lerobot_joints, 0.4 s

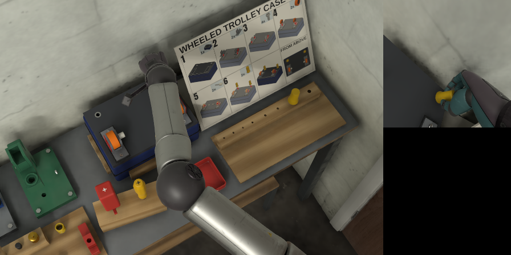R joints -45 70 -48 61 -127 -26 152, 738 240 909, 11 -23 -97, 94 35 3, 9, tips 14 30 124, 16 62 125, 7 45 63, -10 43 56, -22 42 51. Torso joints 713. Base. Camera -82 262 2330, 42 -6 -91, -17 -99 -1
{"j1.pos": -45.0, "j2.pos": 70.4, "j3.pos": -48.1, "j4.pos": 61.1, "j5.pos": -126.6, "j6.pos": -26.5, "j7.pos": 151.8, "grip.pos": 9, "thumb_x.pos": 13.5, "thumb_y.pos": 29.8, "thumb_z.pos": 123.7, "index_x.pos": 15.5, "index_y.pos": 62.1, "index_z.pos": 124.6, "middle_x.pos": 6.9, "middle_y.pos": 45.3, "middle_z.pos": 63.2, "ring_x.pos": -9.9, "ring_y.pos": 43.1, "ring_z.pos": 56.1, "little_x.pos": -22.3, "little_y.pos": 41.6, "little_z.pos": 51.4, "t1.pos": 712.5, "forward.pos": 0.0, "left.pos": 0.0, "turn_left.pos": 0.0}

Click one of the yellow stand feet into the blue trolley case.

{"j1.pos": -43.9, "j2.pos": 71.8, "j3.pos": -45.8, "j4.pos": 60.6, "j5.pos": -128.0, "j6.pos": -25.3, "j7.pos": 152.4, "grip.pos": 0, "thumb_x.pos": 19.4, "thumb_y.pos": 62.4, "thumb_z.pos": 110.3, "index_x.pos": 21.8, "index_y.pos": 31.0, "index_z.pos": 110.2, "middle_x.pos": 6.9, "middle_y.pos": 45.3, "middle_z.pos": 63.3, "ring_x.pos": -10.0, "ring_y.pos": 43.2, "ring_z.pos": 55.5, "little_x.pos": -22.0, "little_y.pos": 41.6, "little_z.pos": 51.5, "t1.pos": 710.8, "forward.pos": 0.1, "left.pos": 0.1, "turn_left.pos": 0.0}
